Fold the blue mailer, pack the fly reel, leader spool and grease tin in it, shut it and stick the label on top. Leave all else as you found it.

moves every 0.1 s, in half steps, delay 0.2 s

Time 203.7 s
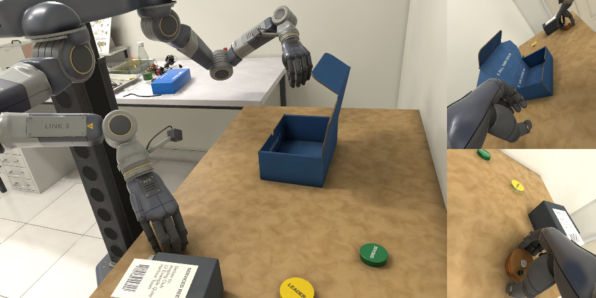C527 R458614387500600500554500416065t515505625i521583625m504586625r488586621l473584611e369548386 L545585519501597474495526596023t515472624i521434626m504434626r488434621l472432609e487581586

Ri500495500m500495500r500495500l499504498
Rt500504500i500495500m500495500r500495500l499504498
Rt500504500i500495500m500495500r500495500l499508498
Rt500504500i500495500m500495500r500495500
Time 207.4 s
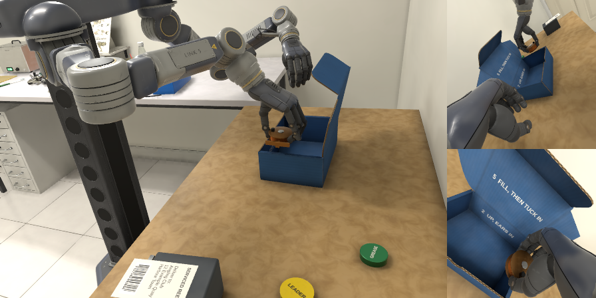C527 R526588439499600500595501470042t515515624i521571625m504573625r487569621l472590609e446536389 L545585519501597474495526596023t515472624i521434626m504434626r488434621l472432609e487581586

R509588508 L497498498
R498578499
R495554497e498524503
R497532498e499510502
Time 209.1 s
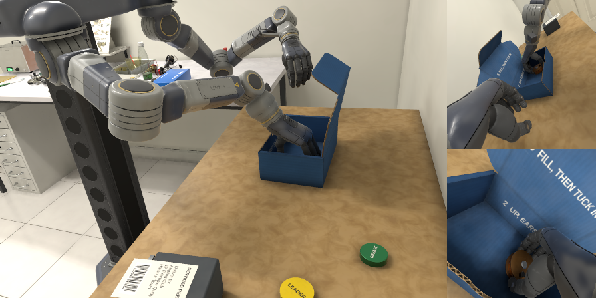C527 R533613445500600500596500473047t515513624i522574625m504576625r487572622l472591609e453548396 L545585519501597474495526596023t515472624i521434626m504434626r488434621l472432609e487581586

Rt500488500i499518500m500516500r501516501
Rt501494500i500509500r500514500
Ri500501500l499501499
Rr500504499l499499501
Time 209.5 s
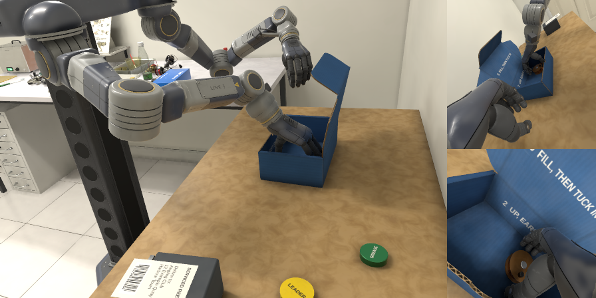C527 R533613445500600500596500473080t514499624i521595625m503592625r488589622l473601604e453548396 L545585519501597474495526596023t515472624i521434626m504434626r488434621l472432609e487581586

Rl500498501
Rl500497501
Rl500497502
R497486501
R497462501
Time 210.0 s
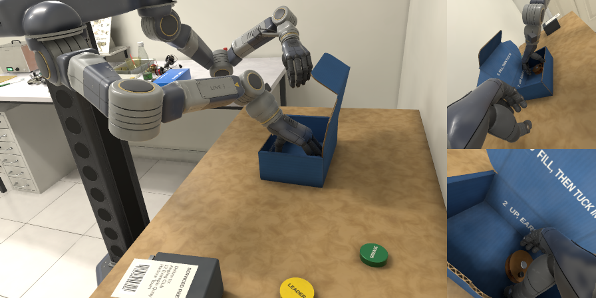C527 R533613445500600500596500473080t515499624i521594625m503595625r488595621l472597606e453548396 L545585519501597474495526596023t515472624i521434626m504434626r488434621l472432609e487581586

R498438499
R498420499e500456491
R498410499e505448496
R498406499e504448498
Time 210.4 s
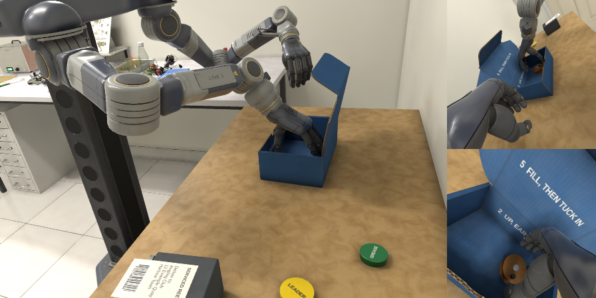C527 R533606445500600500596500473080t515499624i521594625m503595625r488595621l472596607e453545395 L545585519501597474495526596023t515472624i521434626m504434626r488434621l472432609e487581586

R486426480
R463460447500498500500
R450484419500496500500
R445490407500496500500e411496445
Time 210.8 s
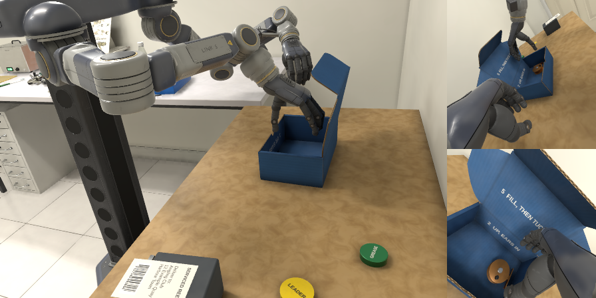C527 R531587442500600500596500473080t515499624i521594625m503595625r488595621l472596607e452534393 L545585519501597474495526596023t515472624i521434626m504434626r488434621l472432609e487581586

R447492403500496500500e408494452
R450494401e407502461
R453496400502496501500e411504470
R457498397e410504477
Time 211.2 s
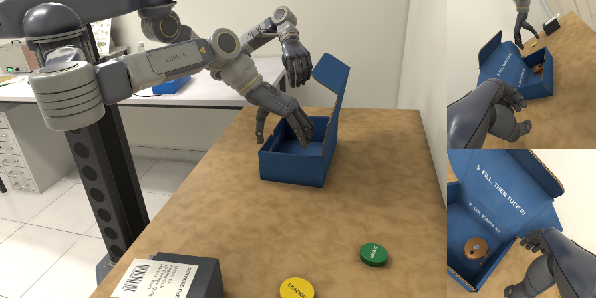C527 R520585422500600500597500476080t515499624i521594625m503595625r488595621l472596607e433534381 L545585519501597474495526596023t515472624i521434626m504434626r488434621l472432609e487581586

R458498396500496500500
R460498397
R466504398499496502500e438510495
R479510399e457514499
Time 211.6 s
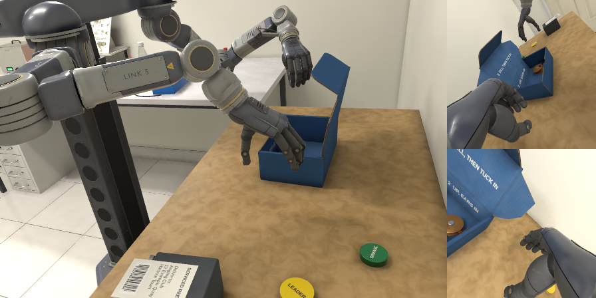C527 R511584399500600500598500478080t515499624i521594625m503595625r488595621l472596607e413535376 L545585519501597474495526596023t515472624i521434626m504434626r488434621l472432609e487581586

R491522398500496500500e478524502
R504532396e496526502
R514538398498498499500
R523544403498498499500
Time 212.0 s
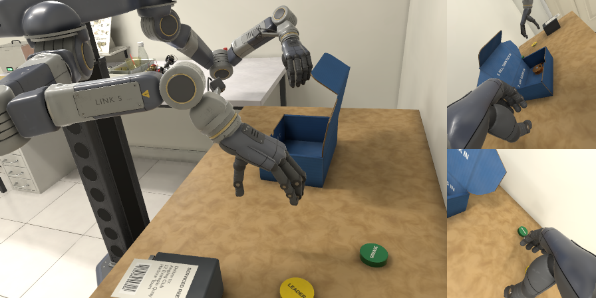C527 R507587380500600501598500481080t515499624i521594625m503595625r488595621l472596607e403539376 L545585519501597474495526596023t515472624i521434626m504434626r488434621l472432609e487581586

R530546407498496499500
R531546412
R523534435
R510514471
